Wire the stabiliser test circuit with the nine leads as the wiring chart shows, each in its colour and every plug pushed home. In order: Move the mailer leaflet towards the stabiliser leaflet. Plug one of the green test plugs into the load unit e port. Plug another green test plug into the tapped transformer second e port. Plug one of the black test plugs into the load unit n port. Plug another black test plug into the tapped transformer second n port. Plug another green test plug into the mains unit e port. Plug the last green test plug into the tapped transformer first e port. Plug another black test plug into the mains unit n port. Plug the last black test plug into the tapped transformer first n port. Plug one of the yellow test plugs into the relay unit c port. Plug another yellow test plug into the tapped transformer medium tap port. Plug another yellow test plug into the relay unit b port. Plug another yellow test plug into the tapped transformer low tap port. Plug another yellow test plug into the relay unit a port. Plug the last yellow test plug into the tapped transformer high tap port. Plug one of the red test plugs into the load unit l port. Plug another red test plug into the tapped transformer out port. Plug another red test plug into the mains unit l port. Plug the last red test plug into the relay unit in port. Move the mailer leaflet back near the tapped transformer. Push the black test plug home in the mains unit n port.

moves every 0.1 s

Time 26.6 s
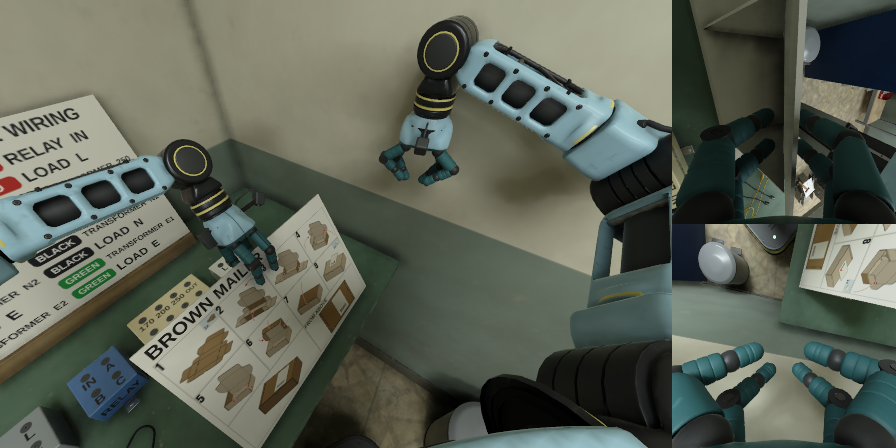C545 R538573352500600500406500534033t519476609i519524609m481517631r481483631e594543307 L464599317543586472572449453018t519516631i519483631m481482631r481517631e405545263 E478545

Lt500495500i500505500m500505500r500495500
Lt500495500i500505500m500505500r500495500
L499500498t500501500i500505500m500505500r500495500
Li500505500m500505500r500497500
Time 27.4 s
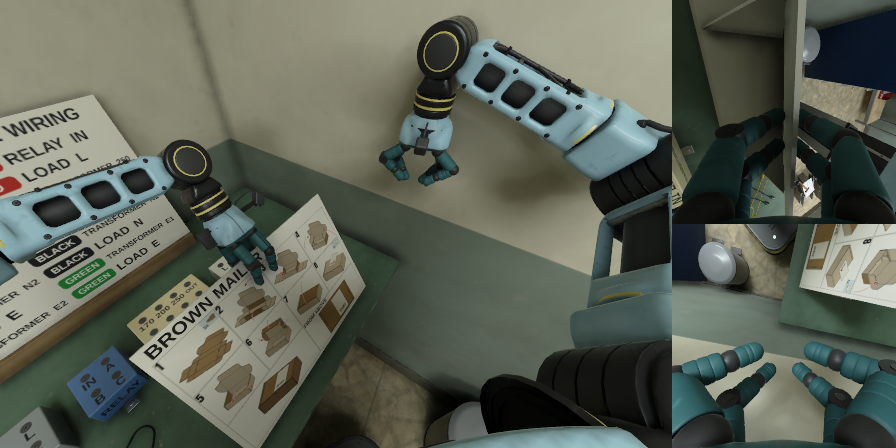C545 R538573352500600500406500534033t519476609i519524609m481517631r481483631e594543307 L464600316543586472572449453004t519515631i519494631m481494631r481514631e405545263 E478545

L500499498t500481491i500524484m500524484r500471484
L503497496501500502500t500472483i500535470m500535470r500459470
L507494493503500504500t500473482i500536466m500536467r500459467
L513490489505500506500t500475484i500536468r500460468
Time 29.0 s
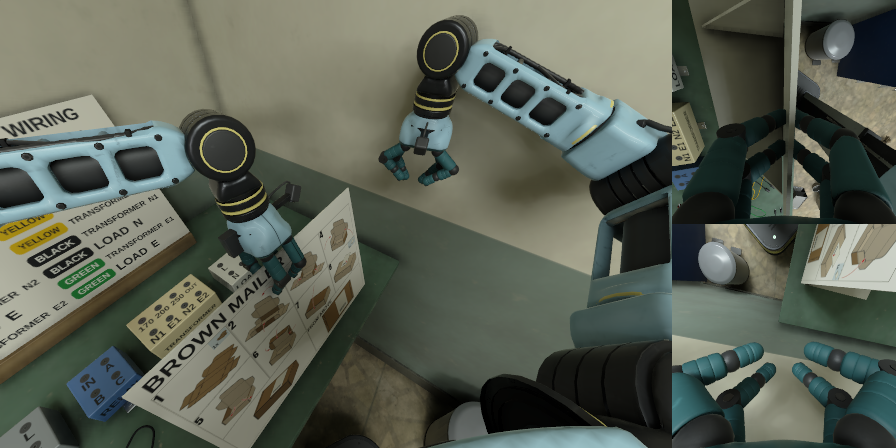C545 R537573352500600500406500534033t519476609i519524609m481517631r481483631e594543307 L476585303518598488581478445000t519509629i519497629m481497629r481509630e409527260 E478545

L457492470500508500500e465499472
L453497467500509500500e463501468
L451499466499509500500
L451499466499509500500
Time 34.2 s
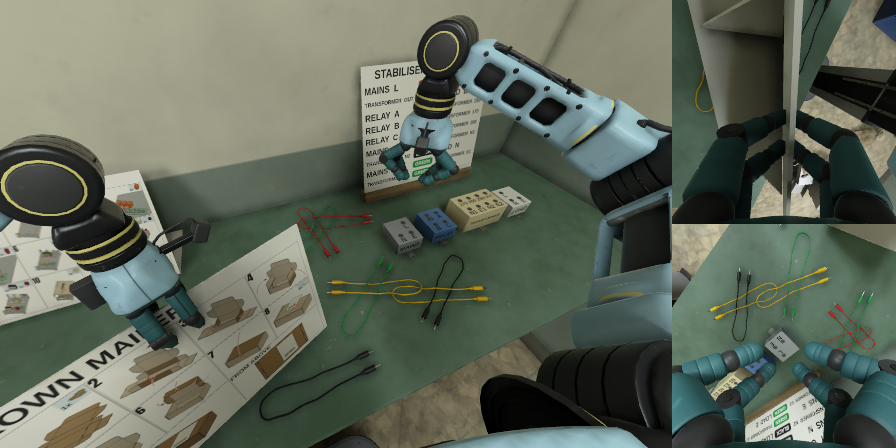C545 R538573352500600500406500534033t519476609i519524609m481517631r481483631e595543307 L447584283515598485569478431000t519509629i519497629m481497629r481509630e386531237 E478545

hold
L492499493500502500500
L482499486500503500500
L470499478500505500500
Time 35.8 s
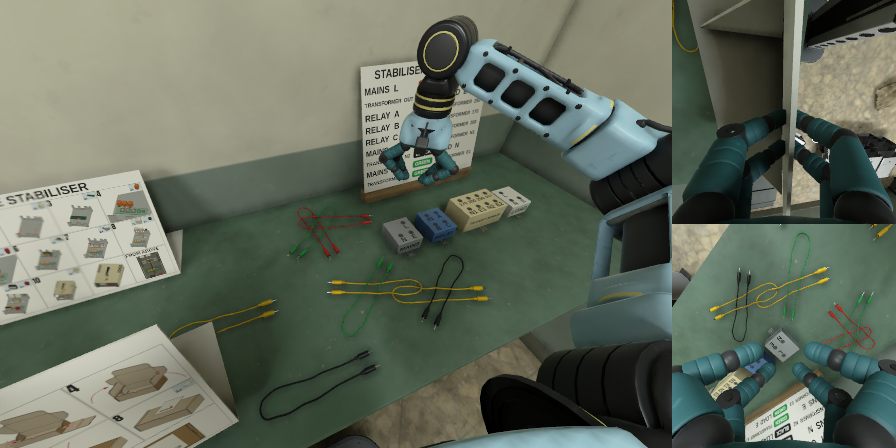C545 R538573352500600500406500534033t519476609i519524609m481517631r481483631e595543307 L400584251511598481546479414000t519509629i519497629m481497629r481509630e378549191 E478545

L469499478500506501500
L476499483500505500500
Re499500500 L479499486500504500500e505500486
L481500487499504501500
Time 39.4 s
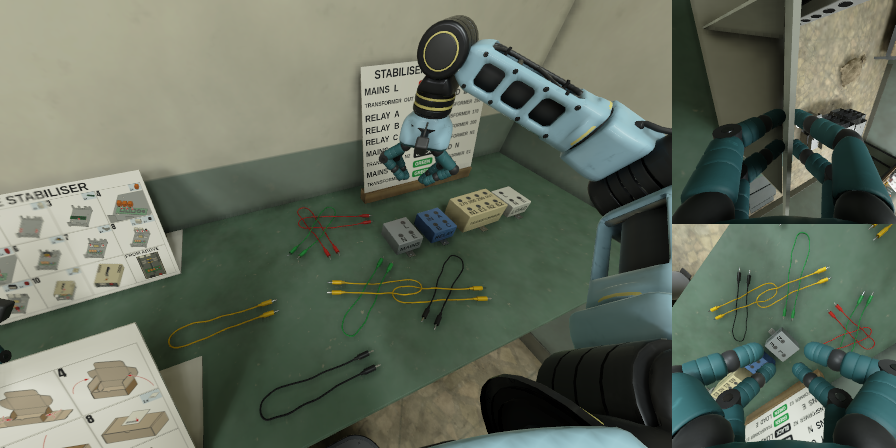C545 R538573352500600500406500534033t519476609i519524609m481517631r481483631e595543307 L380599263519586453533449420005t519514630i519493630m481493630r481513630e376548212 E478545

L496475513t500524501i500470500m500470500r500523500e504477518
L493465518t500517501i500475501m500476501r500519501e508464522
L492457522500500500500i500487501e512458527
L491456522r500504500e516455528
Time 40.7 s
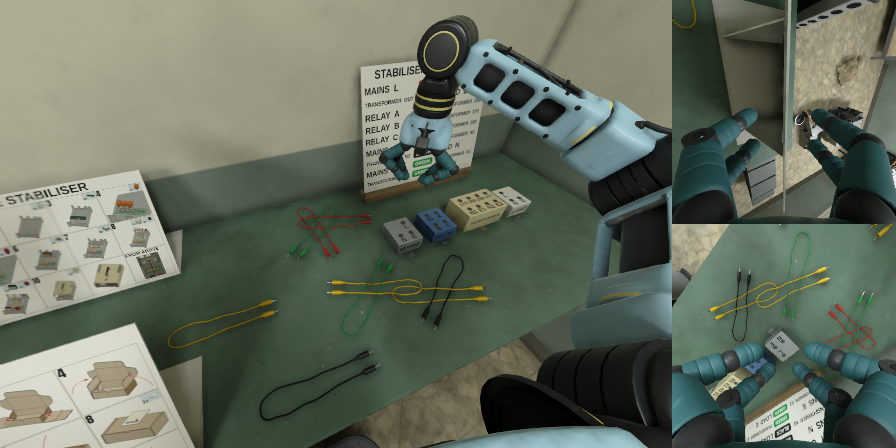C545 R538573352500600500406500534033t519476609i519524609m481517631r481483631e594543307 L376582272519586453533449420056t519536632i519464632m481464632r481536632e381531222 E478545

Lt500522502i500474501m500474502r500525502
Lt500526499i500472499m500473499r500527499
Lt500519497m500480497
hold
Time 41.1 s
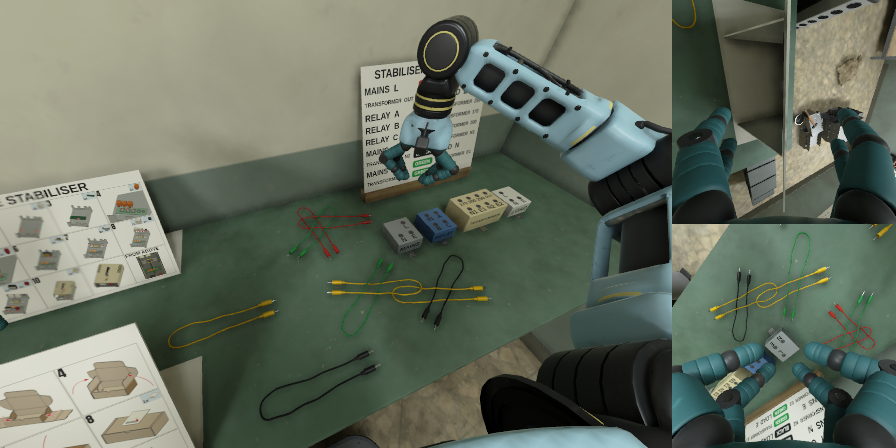C545 R538573352500600500406500534033t519476609i519524609m481517631r481483631e594543307 L376582272519586453533449420111t519564632i519437632m481437632r481563632e381531223 E478545

Lt500504499
Lr500502499
L501499500501502500500t500494500i500505499m500506500r500495499
L505496504507512502500t500488500i500511499m500513500r500489499
L509492509514523504500t500488500r500489500
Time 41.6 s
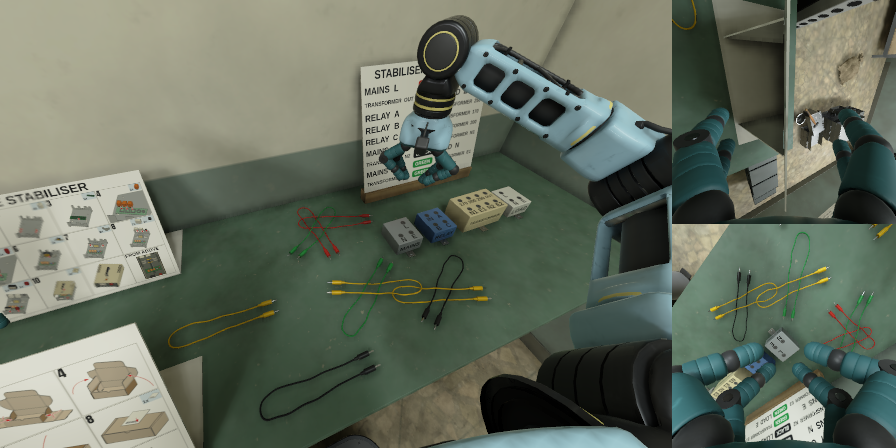C545 R538573352500600500406500534033t519476609i519524609m481517631r481483631e595543307 L377581273517587454530451418105t519560631i519439631m481440631r481561631e381531222 E478545

L513487514520531504500t500489500i500511500m500512500r500489500
L515484517523535503500t500489500i500512500m500511499r500488500e499494483
L514483519525537501500t500489496i500512497m500512494r500488498e498497482
L514484520525538498500t500489490i500512493m500512489r500489492e498499482
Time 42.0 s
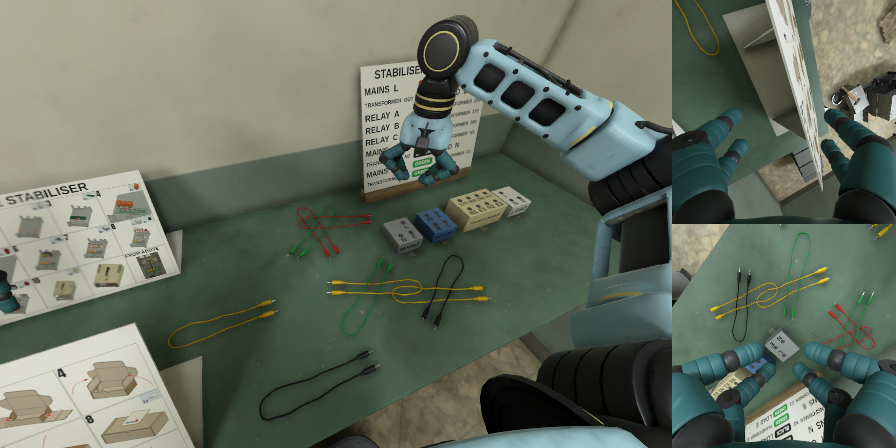C545 R538573352500600500406500534033t519476609i519524609m481517631r481483631e594543307 L380577278500596472500472404077t519546631i519452631m481454630r481547631e380530217 E478545

L513485524524537496500t500485484i500514486m500517483r500487486e498501485
L513486526522534494500t500486484i500516483m500514485r500485483
L509490520516525495500t500488488i500513486m500512488r500487486
Lt500492492i500509489m500508492r500490489
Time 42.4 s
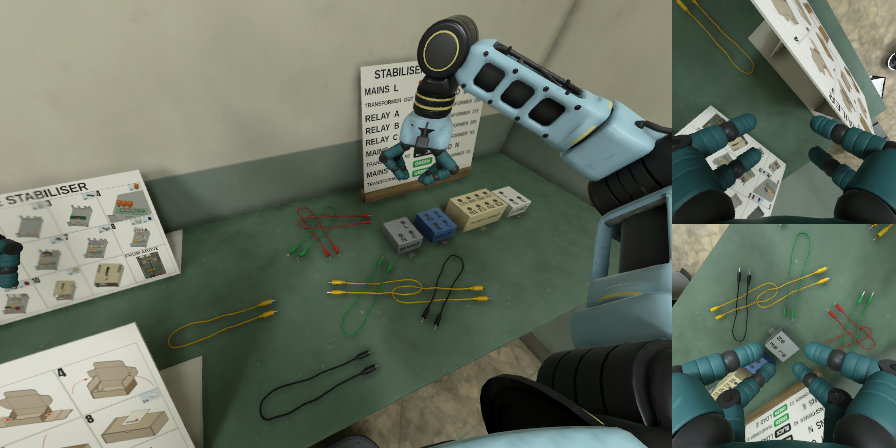C545 R538572352500600500406500534033t519476609i519524609m481517631r481483631e594543307 L384573287499600496463496407043t519529613i519470615m481471614r481531616e380530213 E478545

Lt500497497i500503496m500503497r500496496
Lt500498498i500502497m500502498r500498497
L501499499t500500499i500501500m500500499r500499500
Lt500496498i500506497m500505497r500494497
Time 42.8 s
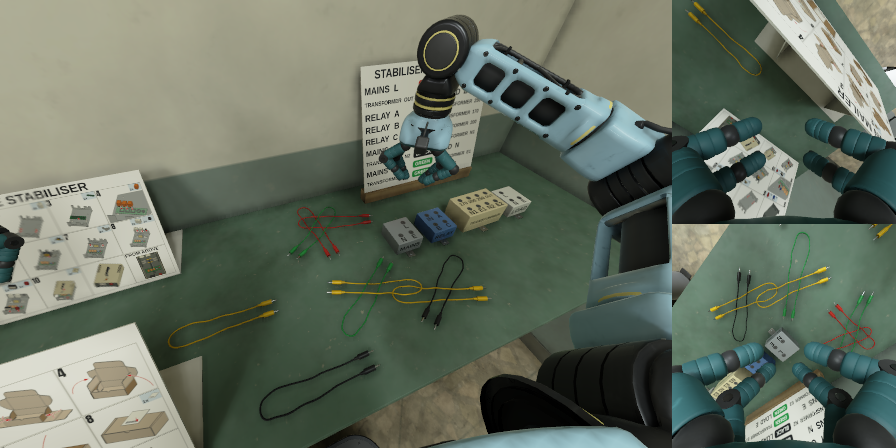C545 R538572352500600500406500534033t519476609i519524609m481517631r481483631e594543307 L384573288500600500458500409035t519525609i519474611m481475610r481526611e379530213 E478545

Lt500499499i500502498m500501499r500498498
Lt500495498i500507497m500506497r500494497
Lt500501501i500499500m500499501r500501500
hold
hold
hold
Lm500499500
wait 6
Lm500506504r500494504
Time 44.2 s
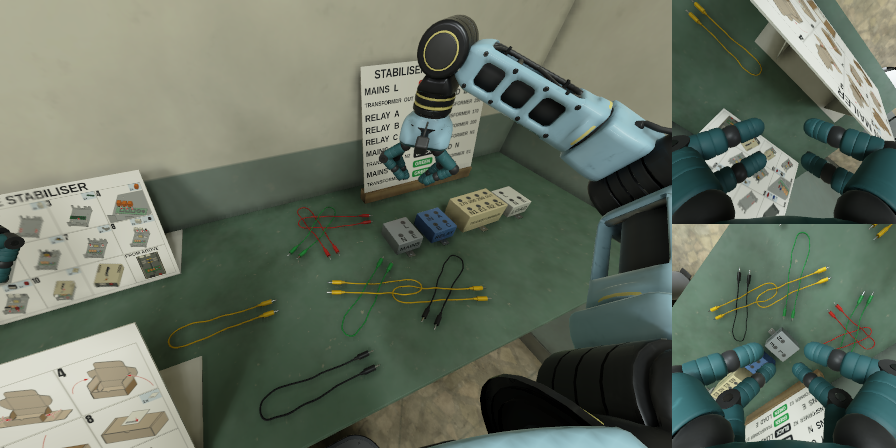C545 R538572352500600500406500534033t519476609i519524609m481517631r481483631e594543307 L384573288500600500458500409032t519524609i519476609m481476609r481524609e379530213 E478545

hold
hold
Lm500506504r500494504
Lm500506503r500494503
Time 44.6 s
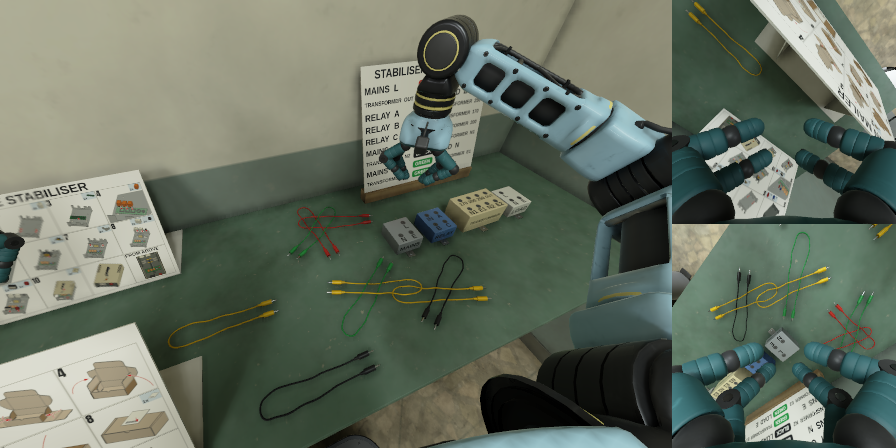C545 R538572352500600500406500534033t519476609i519524609m481517631r481483631e594543307 L384573288500600500458500409032t519524609i519476609m481482613r481518613e379530213 E478545

Lm500506503r500494503
Lm500506503r500494503
Lm500507503r500493503
Lm500507502r500493502
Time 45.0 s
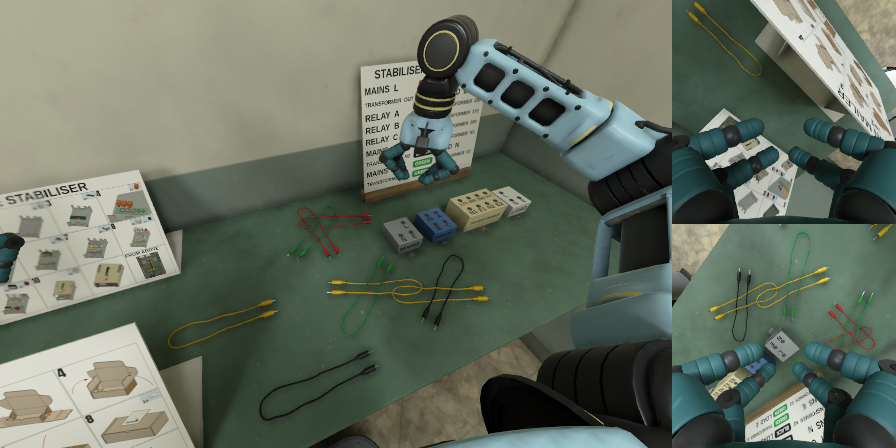C545 R538572352500600500406500534033t519476609i519524609m481517631r481483631e594543307 L384573288500600500458500409032t519524609i519476609m481489617r481511617e379530213 E478545

Lm500507502r500493502
Lm500505503r500495503
Lm500502503r500498503
Lm500500504r500500504
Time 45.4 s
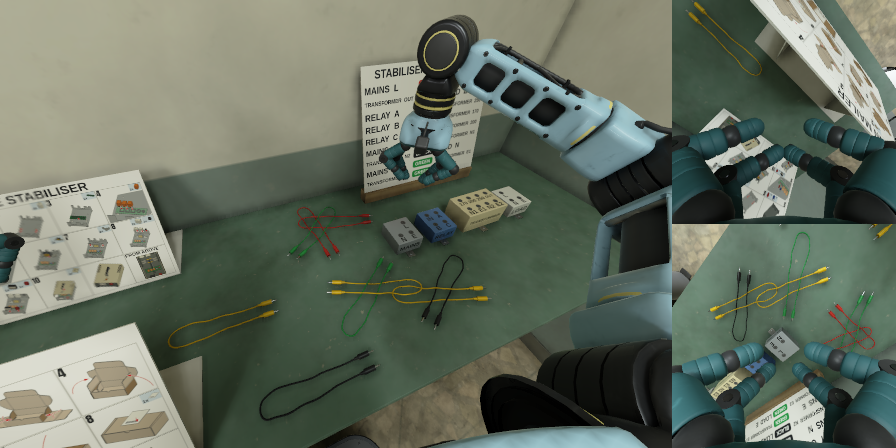C545 R538572352500600500406500534033t519476609i519524609m481517631r481483631e594543307 L384573288500600500458500409032t519524609i519476609m481493621r481507621e379530213 E478545

Lm500498504r500502504
Lm500500503r500499503
Lm500496504r500504504
Lm500495504r500505504
Lm500494504r500506504
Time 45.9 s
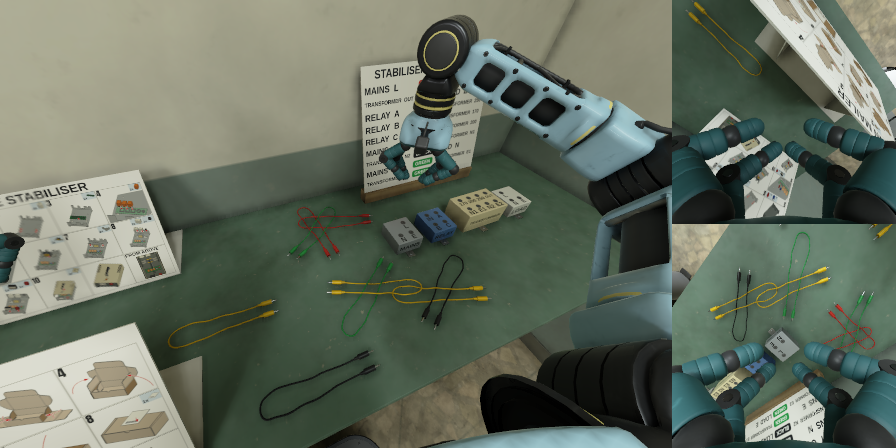C545 R538572352500600500406500534033t519476609i519524609m481517631r481483631e594543307 L384573288500600500458500409032t519524609i519476609m481490627r481510627e379530213 E478545

Lm500494504r500506504
Lm500495503r500505503
hold
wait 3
B500498504
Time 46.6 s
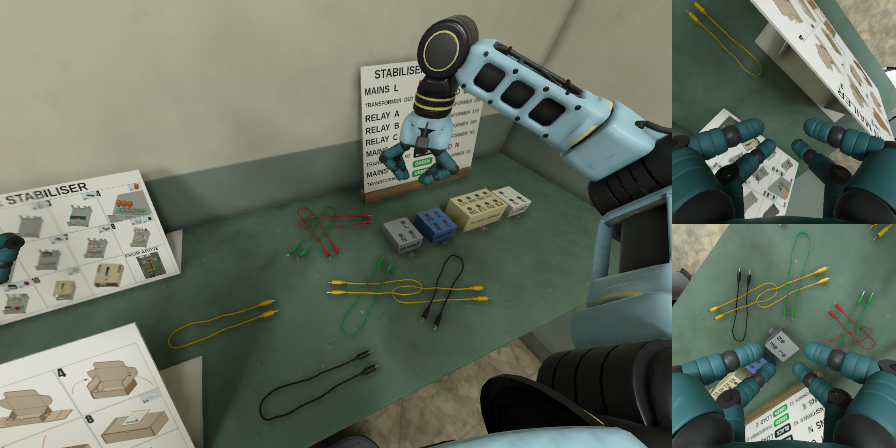C545 R538572352500600500406500534033t519476609i519524609m481517631r481483631e594543307 L384573288500600500458500409032t519524609i519476609m481483631r481516631e379530213 E478545

B500494517
B500488535
B500483551
B499479560
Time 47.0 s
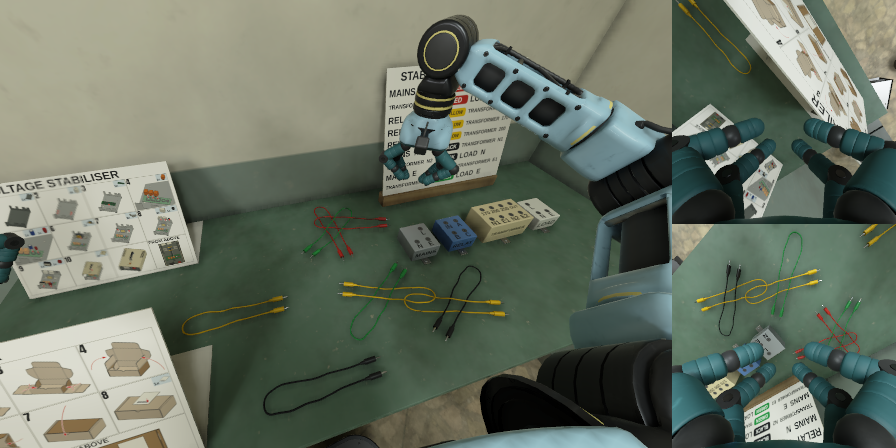C545 R538572352500600500406500534033t519476609i519524609m481517631r481483631e596543305 L384573288500600500458500409032t519524609i519476609m481483631r481516631e379530215 E478545

B499478562
B500479558
B500483549
B500488534
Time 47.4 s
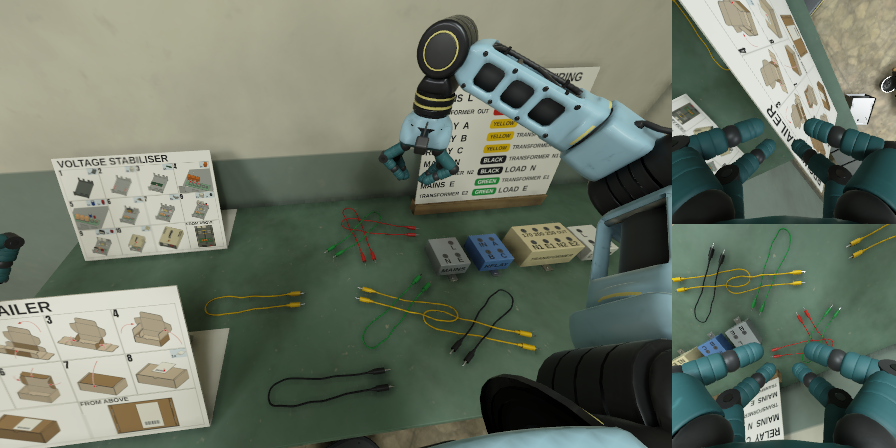C545 R537573352500600500406500534033t519476609i519524609m481517631r481483631e594543306 L384572288500600500458500409032t519524609i519476609m481483631r481516631e378530214 E478545

B500495516
hold
hold
hold
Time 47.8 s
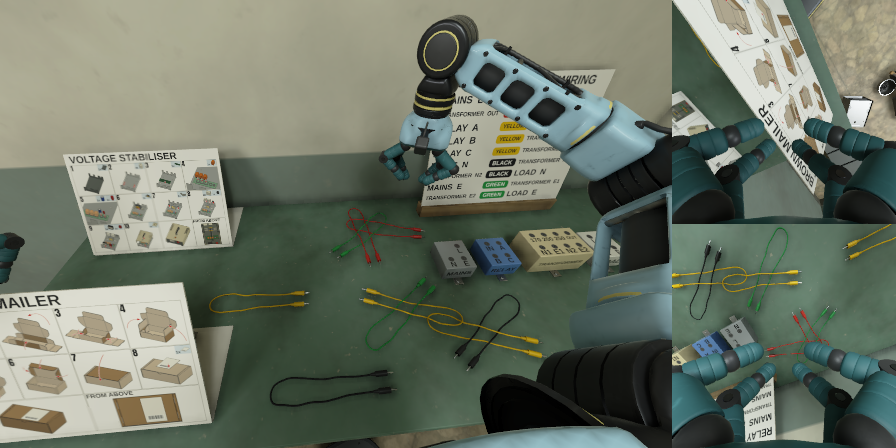C545 R538572352500600500406500534033t519476609i519524609m481517631r481483631e595543307 L384573288500600500458500409032t519524609i519476609m481483631r481516631e380530213 E478545

hold
hold
hold
hold
hold
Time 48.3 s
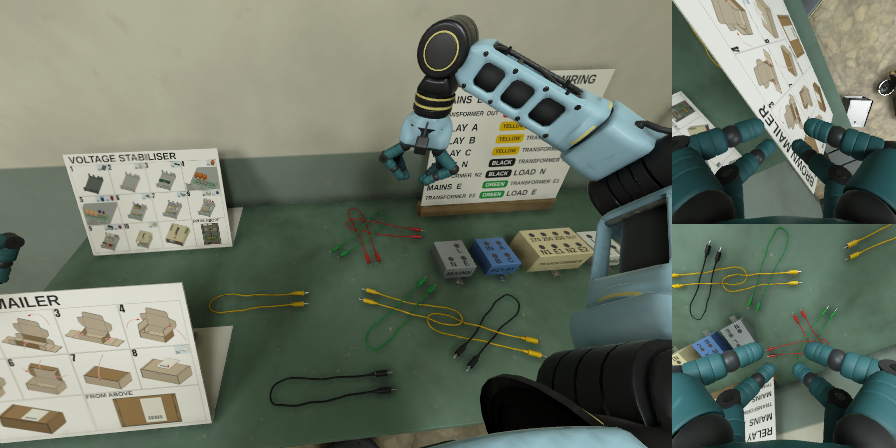C545 R538573352500600500406500534033t519476609i519524609m481517631r481483631e594543307 L384573288500600500458500409032t519524609i519476609m481483631r481516631e379530212 E478545

E499500
E483499
E456498
E428496
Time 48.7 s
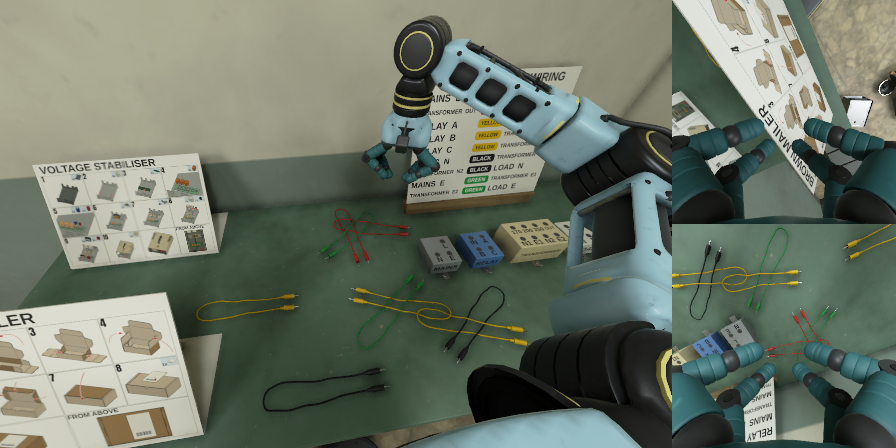C544 R525573355500600500403500524033t519476609i519524609m481517631r481483631e586543316 L379573276500600500467500405032t519524609i519476609m481483631r481516631e381530200 E472544

E415496
E425496
E452498
hold
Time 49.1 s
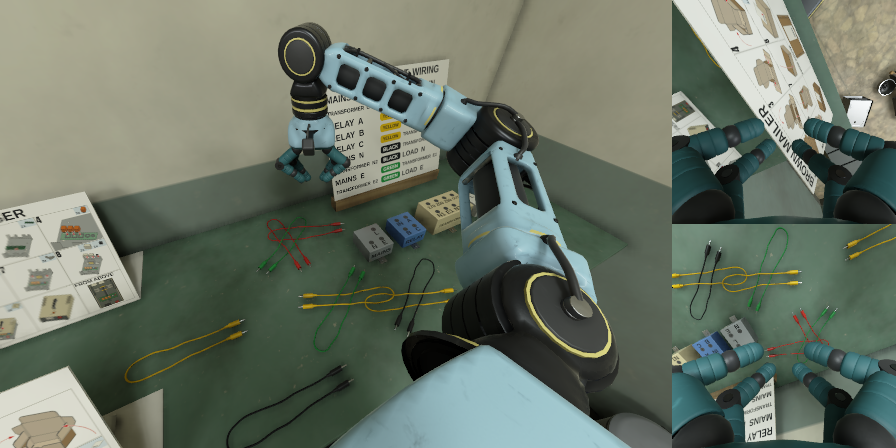C543 R487573357500600500400500495033t519476609i519524609m481517631r481483631e556544337 L370573239500600500496500400032t519524609i519476609m481483631r481516631e394531167 E455544

hold
hold
hold
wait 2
R486512502500505500500
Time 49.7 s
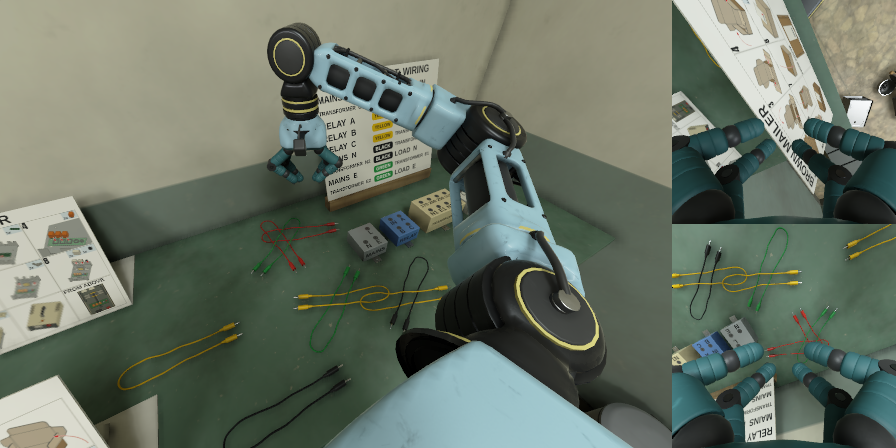C543 R484573357500600500400500494033t519476609i519524609m481517631r481483631e554544338 L370573237500600500498500400032t519524609i519476609m481483631r481516631e395531165 E454544

R471526505500509500500
R459544507500513500500
R454558507500514500500
R455567507501514501500
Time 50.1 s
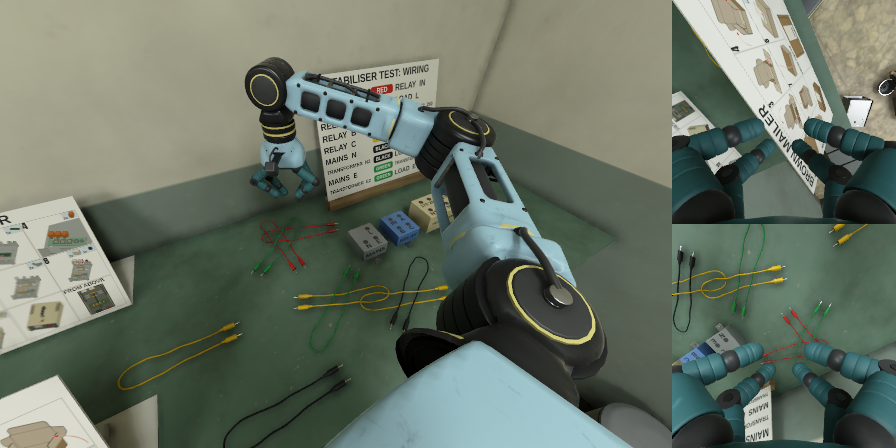C543 R472587359501600499400501507033t519476609i519524609m481517631r481483631e546546340 L369573237500600500498500400032t519524609i519476609m481483631r481516631e395531165 E454544

R458573506501514501500e466519503
R461575505501514501500
R462576505501513501500
R462577505501512501500
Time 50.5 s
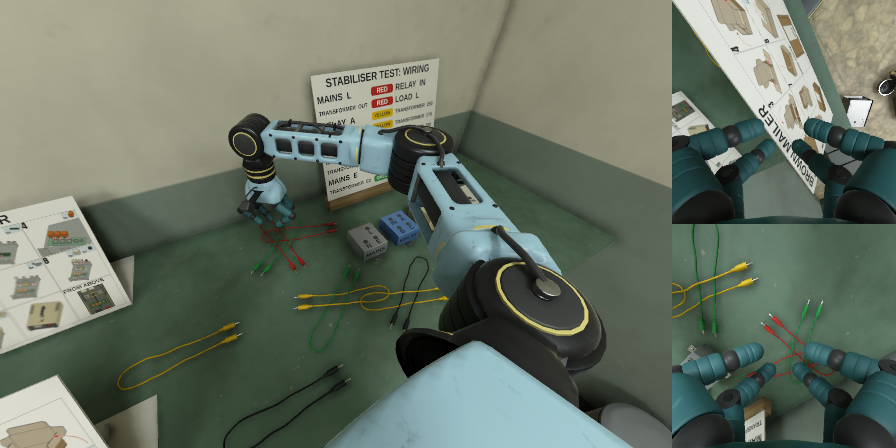C543 R459610361501600499402501522033t519476609i519524609m481517631r481483631e534552341 L370573236500600500498500400032t519524609i519476609m481483631r481516631e395531165 E454544

R461577506501510501500
R460576506502509501500
R461573506502507502500
R469566504502505502500
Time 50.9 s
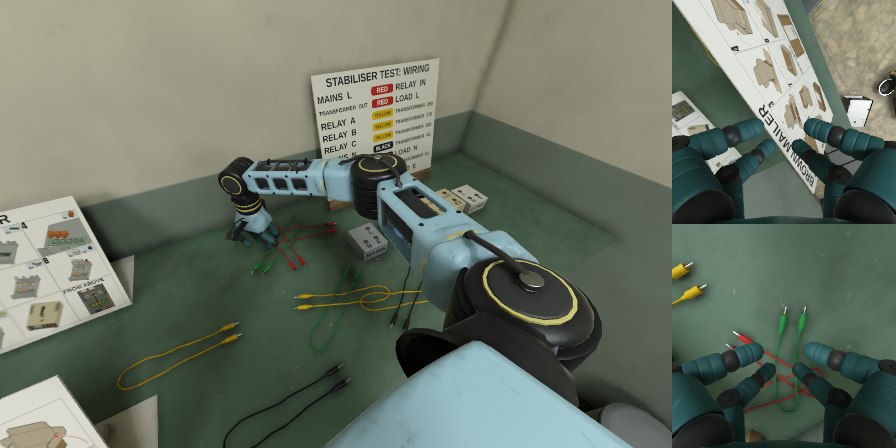C543 R446633363501600499405502531033t519476609i519524609m481517631r481483631e519563337 L370573236500600500498500400032t519524609i519476609m481483631r481516631e395531165 E454544

R479555502
R489537501
R496520500501501501500
hold
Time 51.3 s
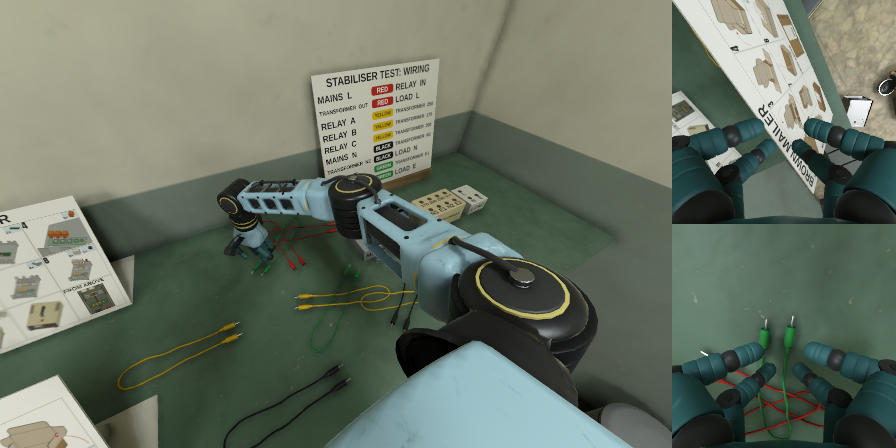C543 R442645363501600499405501532033t519476609i519524609m481517631r481483631e510570332 L370573236500600500498500400032t519524609i519476609m481483631r481516631e396531165 E454544

hold
R501500500
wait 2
R494507491501508500500e490500495
R488515485501514500500
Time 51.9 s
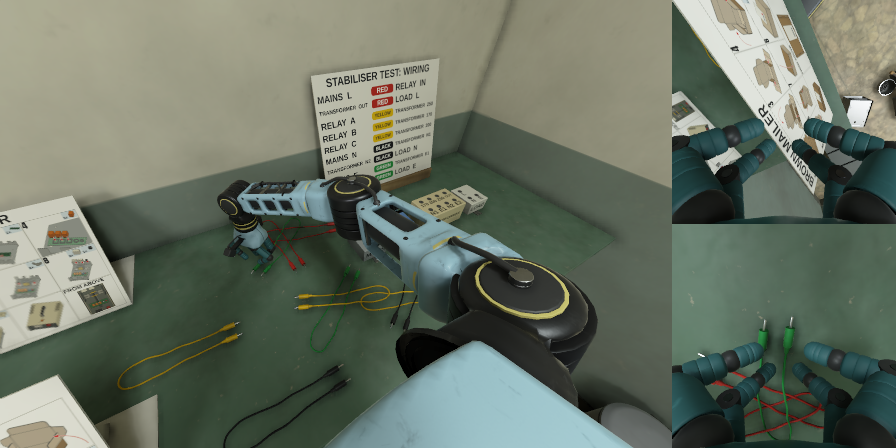C543 R442646363500600500406500534033t519476609i519524609m481517631r481483631e509570332 L370573236500600500498500400032t519524609i519476609m481483631r481516631e395531165 E454544

R489520485501514500500
R493520490
R498514495
hold
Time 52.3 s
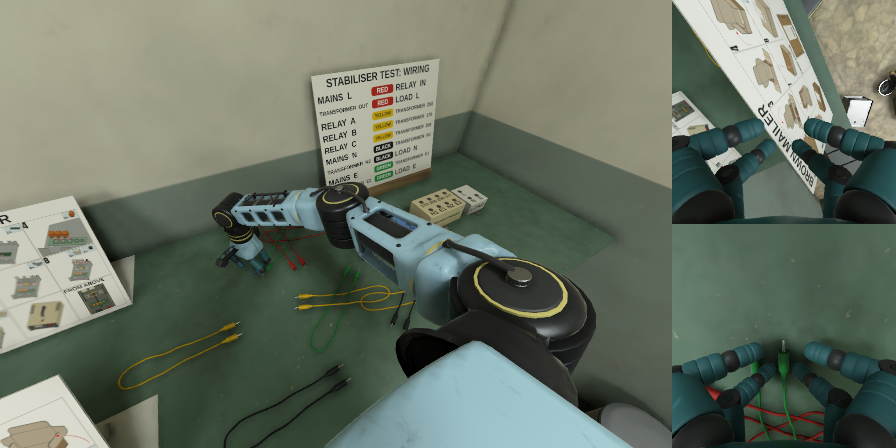C543 R439652359501600500411500545033t519476609i519524609m481517631r481483631e505572329 L370573236500600500498500400032t519524609i519476609m481483631r481516631e396531165 E454544

hold
hold
Rr500499500
hold
Rm500492500r500508500
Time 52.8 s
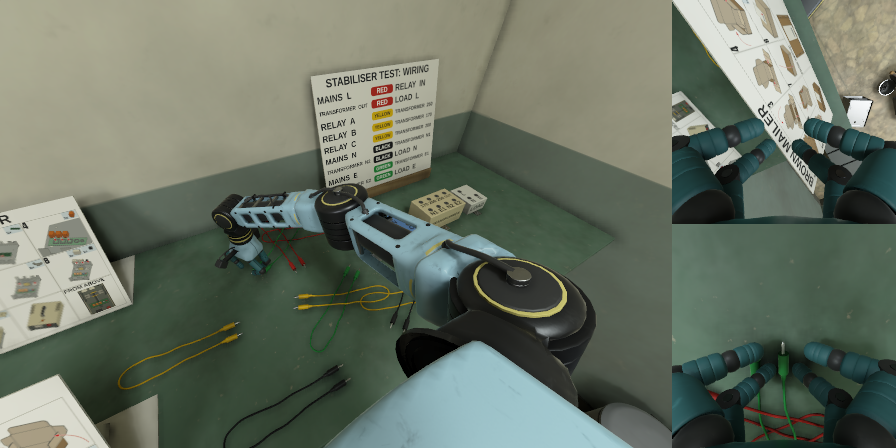C543 R438652360500600501411500546033t519476609i519524609m481516631r481483631e504573329 L370573237500600500498500400032t519524609i519476609m481483631r481516631e395531166 E454544

R502502499m500484495r500516495
Rm500485495r500515495
Rm500492497r500508497
Rm500494497r500506497
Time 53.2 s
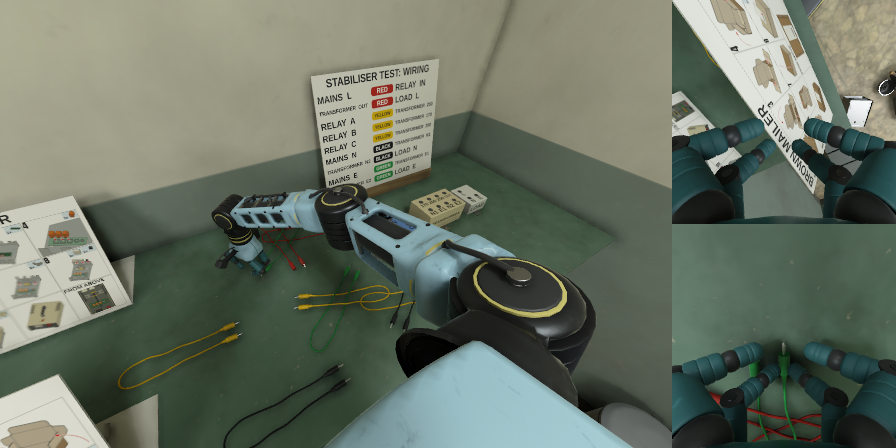C543 R438653359500600501411500546033t519476609i519524609m481511630r481489630e504573329 L370573237500600500498500400032t519524609i519476609m481483631r481516631e395531166 E454544

Rm500495498r500506498
Rr500505498
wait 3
R503491496500499500500
R506482489500498500500
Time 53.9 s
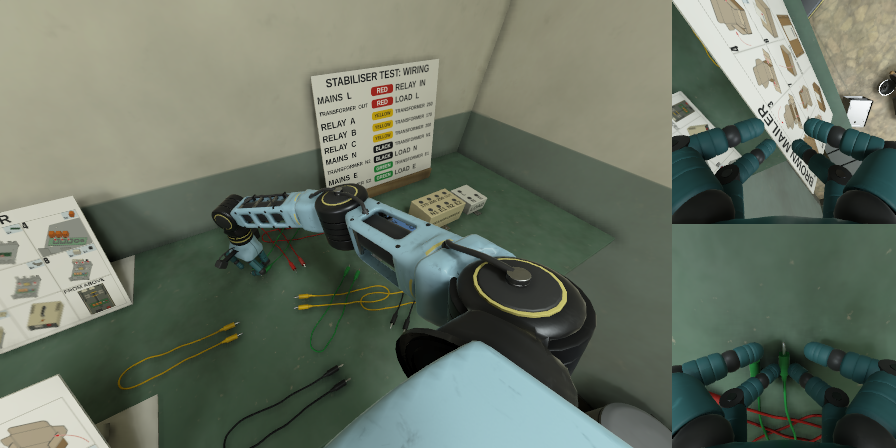C543 R438652359500600501411500546033t519476609i519524609m481512630r481488630e505573329 L370573237500600500498500400032t519524609i519476609m481483631r481516631e395531165 E454544

R512477472500494500500
R520479453500490500500m500492497
R529485437500484500500m500490496
R536491428499480500500m500488496e541492515
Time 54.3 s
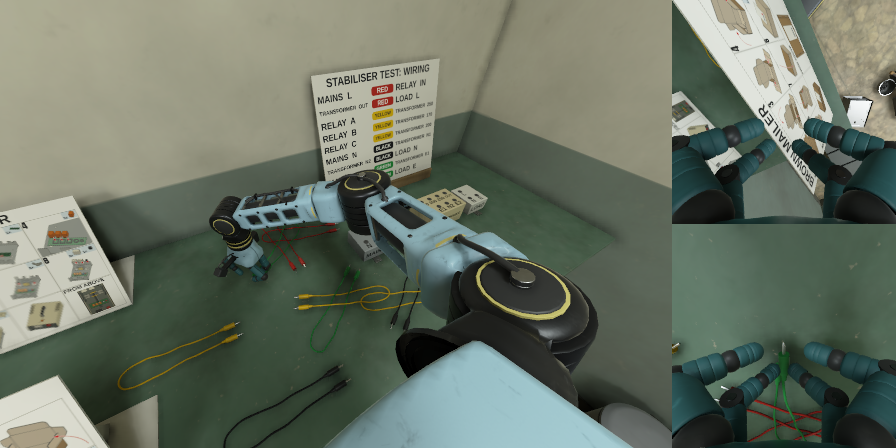C543 R443646347500600502407499537033t519476609i519524609m481511630r481488630e516569335 L370573236500600500498500400032t519524609i519476609m481483631r481516631e395531165 E454544

R540496424499477500500e536494511
R540498423498477499500m500490496r500507497e531494508
R536500422498483499500m500492496r500508497
R531500421
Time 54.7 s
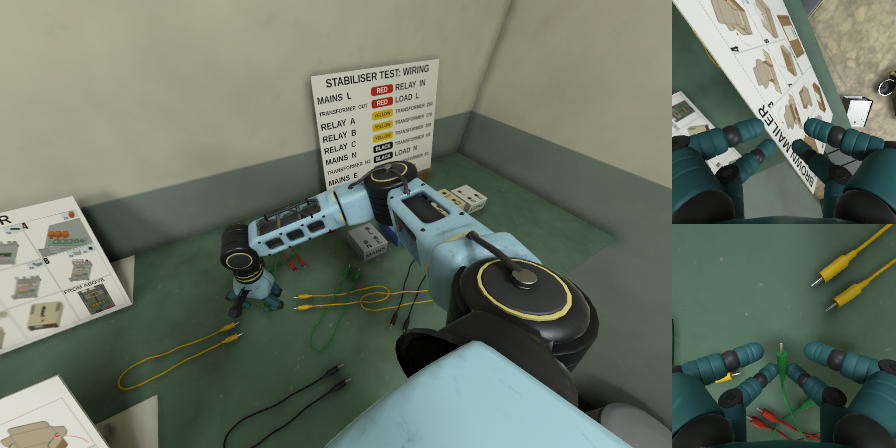C543 R454645324499600502401499515033t519476609i519524609m481509630r481487631e526567338 L370573237500600500498500400032t519524609i519476609m481483631r481516631e395531165 E454544

R525501419498498499500
R521502420498502499500
R518508431499500499500
R515515446499496500500
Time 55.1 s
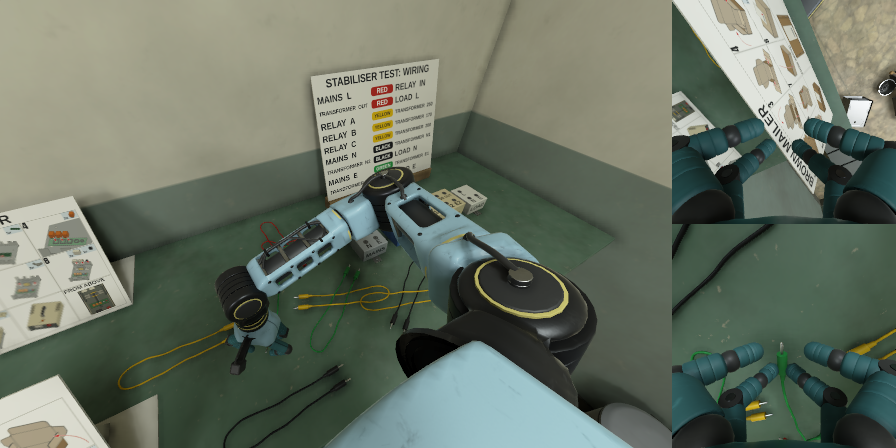C543 R461646302500600501401500513033t519476609i519524609m481509630r481487631e525570337 L370573237500600500498500400032t519524609i519476609m481483631r481516631e395531166 E454544

R510518470499492500500
R507517490499490500500e496504498
R504512501499492500500
hold
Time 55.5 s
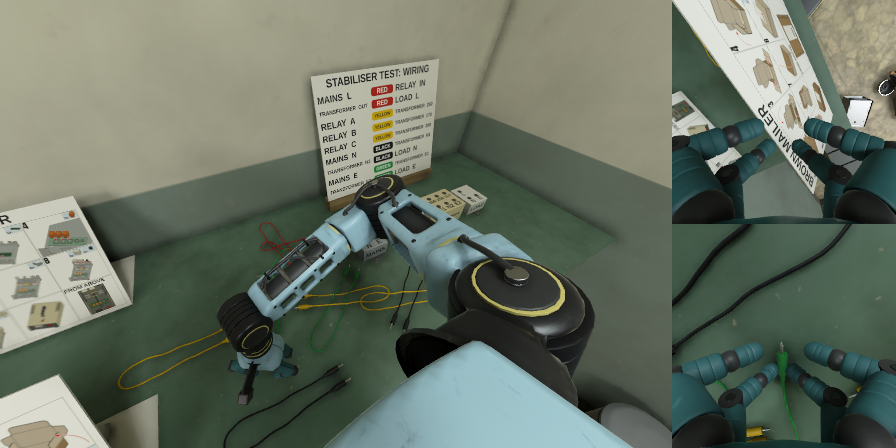C543 R464652293500600501400500504033t519476609i519524609m481509630r481487631e523573336 L370573237500600500498500400032t519524609i519476609m481483631r481516631e395531166 E454544

hold
R501500501500499500500
R501500500
hold
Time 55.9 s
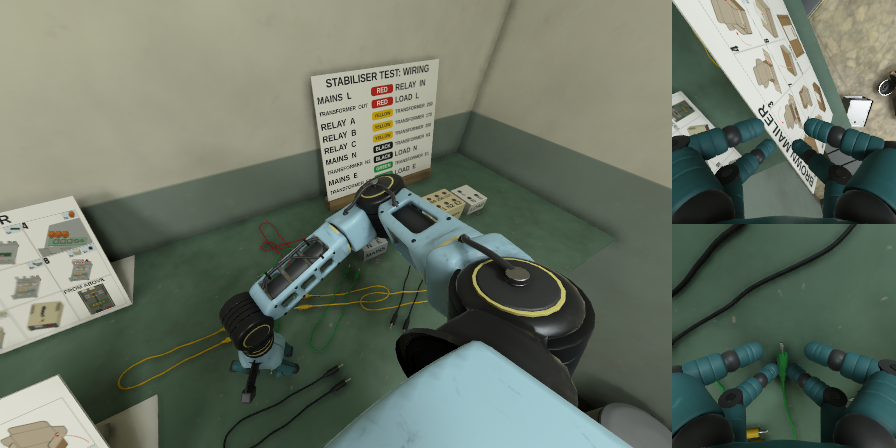C543 R464652294500600501400500502033t519476609i519524609m481509630r481487631e523573336 L370573237500600500498500400032t519524609i519476609m481483631r481516631e395531166 E454544

R501500500m500507500r500498500
Rm500508499r500497500
Rm500507498r500495500
Rm500506499r500497500
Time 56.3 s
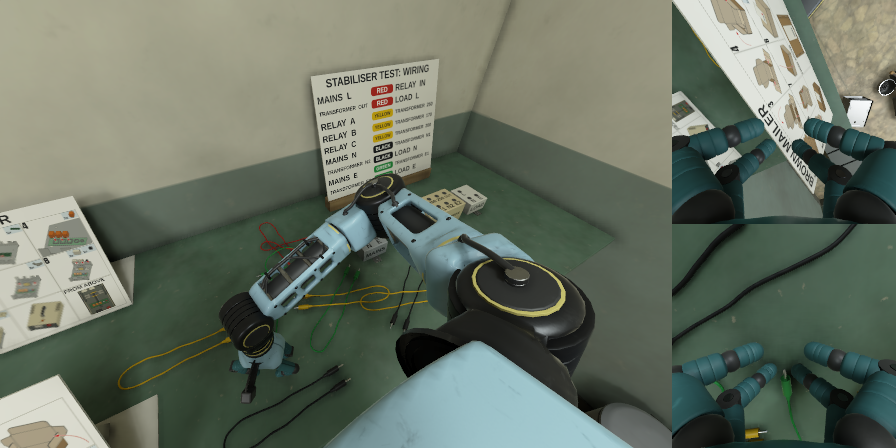C543 R464652294500600501400500502033t519476609i519524609m481515629r481484631e523573336 L370573237500600500498500400032t519524609i519476609m481483631r481516631e395531166 E454544

Rm500501501r500499500
Rm500499502r500502500
Rm500498502
hold
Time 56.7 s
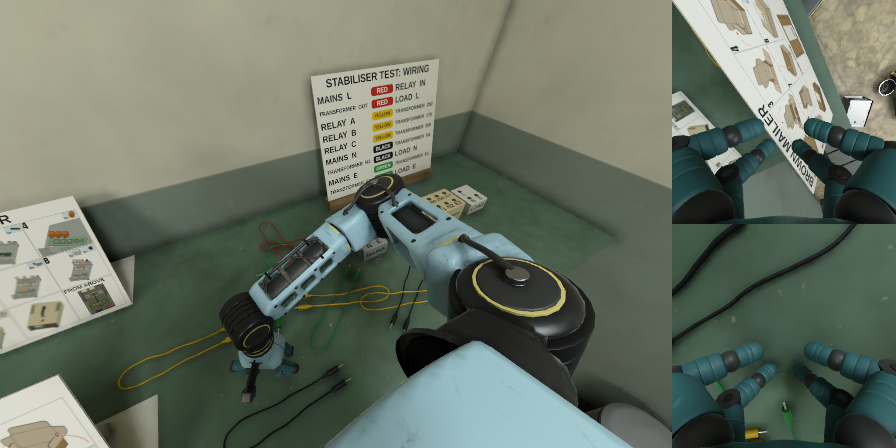C543 R464652294500600501400500502033t519476609i519524609m481516630r481484631e523573336 L370573237500600500498500400032t519524609i519476609m481483631r481516631e395531166 E454544

Rm500499501
hold
hold
hold
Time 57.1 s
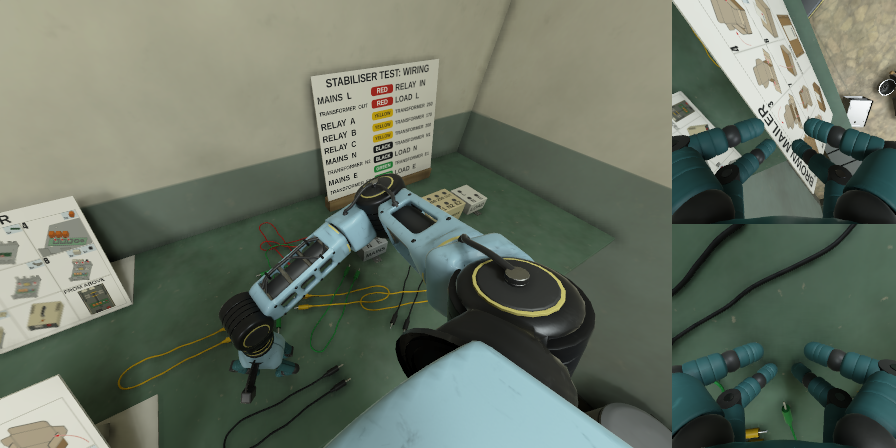C543 R464652294500600501400500502033t519476609i519524609m481516631r481485631e523573336 L370573237500600500498500400032t519524609i519476609m481483631r481516631e395531166 E454544

hold
hold
hold
hold
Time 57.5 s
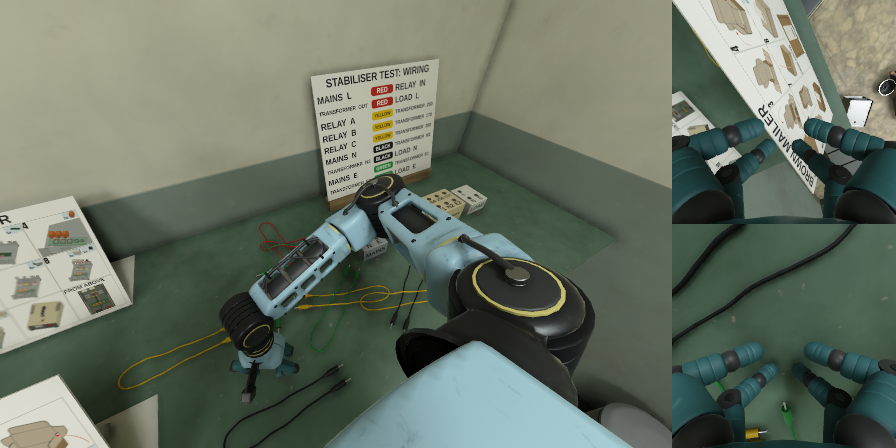C543 R464652294500600501400500502033t519476609i519524609m481516631r481485631e523573336 L370573237500600500498500400032t519524609i519476609m481483631r481516631e395531166 E454544

hold
hold
hold
hold
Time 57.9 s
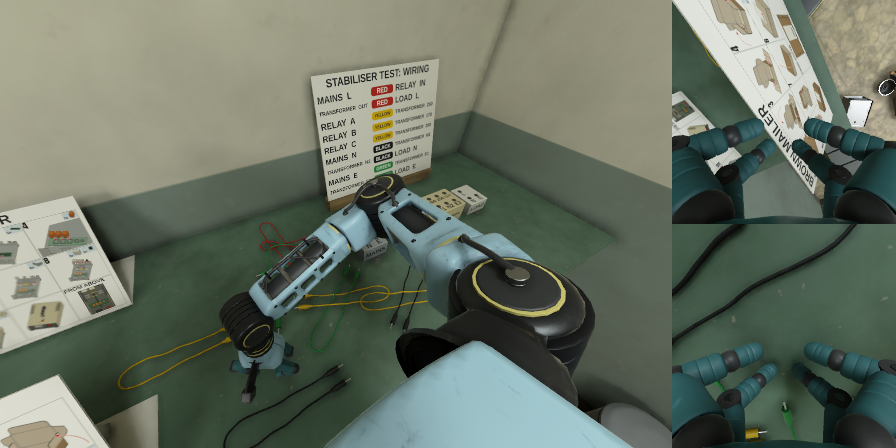C543 R464652294500600501400500502033t519476609i519524609m481516631r481485631e523573336 L370573237500600500498500400032t519524609i519476609m481483631r481516631e395531166 E454544

hold
hold
R502498502486500500500
R502495504472500500500
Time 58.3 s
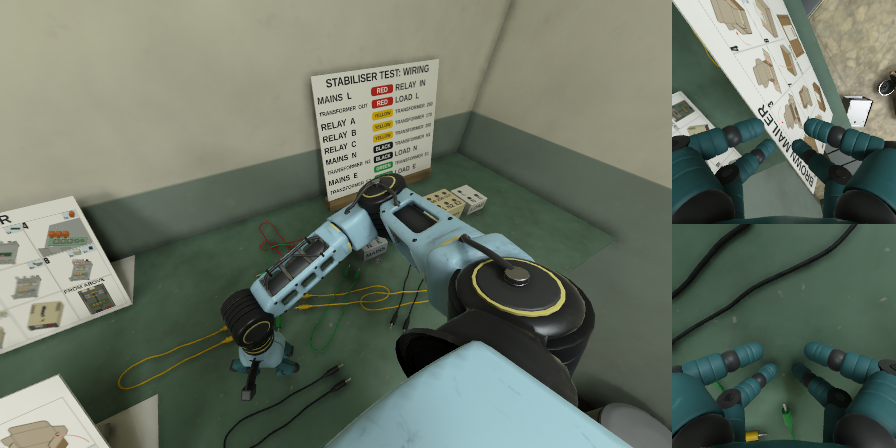C543 R464652294501600494400501502033t519476609i519524609m481515631r481485631e524573337 L370573237500600500498500400032t519524609i519476609m481483631r481516631e395531166 E454544

R502494508460500501500
R501495511455500502500
R501496513453501503500m500500501
R500497514453501503500
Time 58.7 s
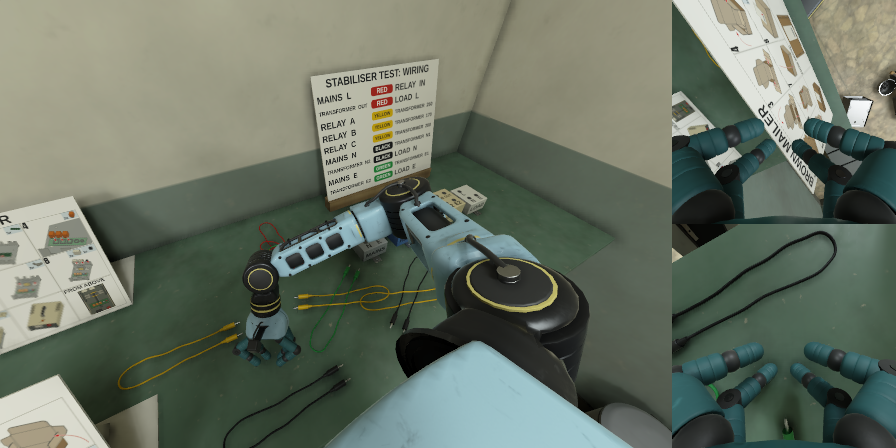C543 R464650296501586449400502501033t519476609i519524609m481514631r481485631e534575337 L369573237500600500498500400032t519524609i519476609m481483631r481516631e395531166 E454544

R500499514453501503500m500502502
R500501514452501503500m500503502
R500504514452501502500m500504502
R500506513455501502500m500505502
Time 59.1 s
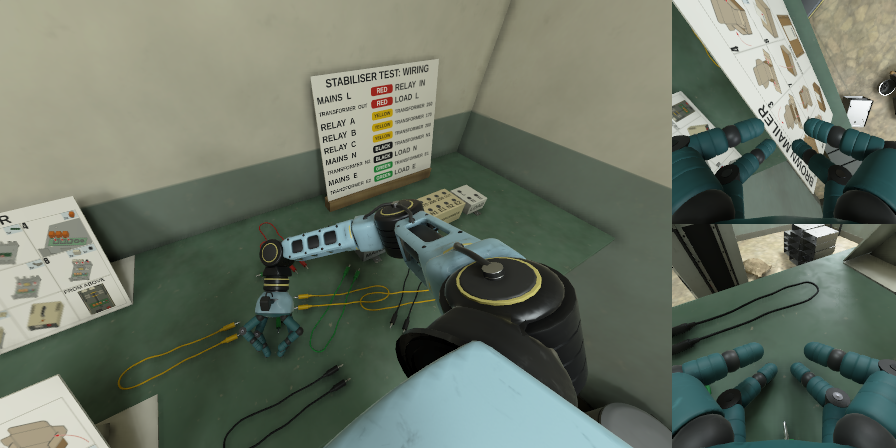C543 R464649300500550413400501501033t519476609i519524609m481515632r481485631e532584333 L369573237500600500498500400032t519524609i519476609m481483631r481516631e395531166 E454544

R501506508467501502500m500505501
Rm500505500
Rm500505499
Rm500505499
